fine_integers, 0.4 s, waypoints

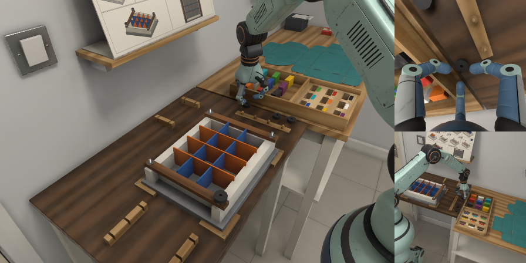R 462 -375 35, 1 -11 -99, 87 49 -5, 38, tips 0 -27 133, 23 14 132, -23 14 133. Base. Camera 115 436 554, 46 -65 -61, -82 -57 -2
46210,-37464,3512,15493,26590,-1364,3815,0,-2697,13251,2348,1388,13229,-2310,1395,13261,0,0,0

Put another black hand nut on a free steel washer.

46077,-37272,583,15541,26668,-1231,3842,0,-2691,13251,2357,1384,13238,-2303,1389,13269,9,-1,0
